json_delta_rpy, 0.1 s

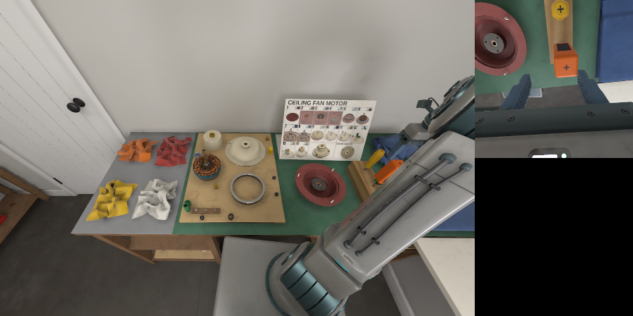R 439 -357 270, 0 0 -100, 6 -100 0, 68. Base. Camera 0 158 717, 64 7 -77, 10 -99 0

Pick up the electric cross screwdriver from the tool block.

{"arm": {"position": {"x": 0.4, "y": -3.3, "z": -5.9}, "grip": 0.57}}
